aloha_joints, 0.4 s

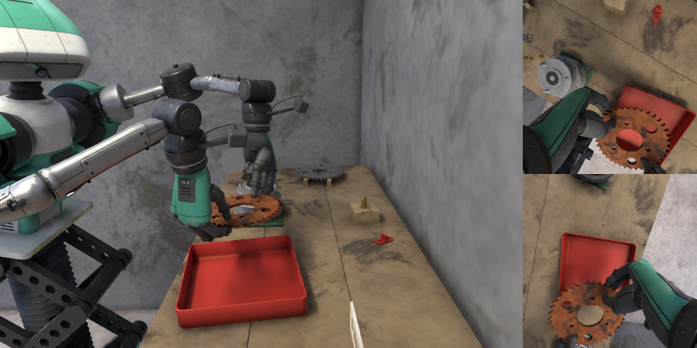R joints 84 57 -62 107 -91 96 -20, 518 -175 958, 27 69 -67, -24 -62 -74, 6, tips 15 39 123, 24 61 125, 6 59 126, -10 43 56, -22 41 51. L joints 115 12 -104 64 117 -81 118, 564 -57 961, -27 -69 -67, -25 -63 74, 6, tips 16 -43 123, 24 -64 125, 7 -64 125, -10 -43 56, -22 -42 51. Torso joints 201. Base. Camera 654 -775 1249, -10 94 -32, 99 8 -7
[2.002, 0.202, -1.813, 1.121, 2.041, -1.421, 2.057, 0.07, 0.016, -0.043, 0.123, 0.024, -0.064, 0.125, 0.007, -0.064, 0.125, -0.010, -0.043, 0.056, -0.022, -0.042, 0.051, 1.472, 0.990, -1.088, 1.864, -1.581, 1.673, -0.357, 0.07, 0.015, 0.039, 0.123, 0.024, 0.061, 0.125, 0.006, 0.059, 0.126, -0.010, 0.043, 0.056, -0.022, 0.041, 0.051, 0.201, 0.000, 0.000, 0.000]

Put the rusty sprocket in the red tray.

[2.003, 0.205, -1.814, 1.119, 2.040, -1.424, 2.054, 0.00, 0.016, -0.049, 0.121, 0.023, -0.058, 0.124, 0.006, -0.059, 0.123, -0.010, -0.043, 0.056, -0.022, -0.042, 0.051, 1.477, 0.982, -1.090, 1.859, -1.584, 1.681, -0.353, 0.00, 0.017, 0.046, 0.121, 0.023, 0.056, 0.124, 0.006, 0.051, 0.122, -0.011, 0.042, 0.056, -0.021, 0.041, 0.052, 0.201, 0.006, 0.010, -0.048]
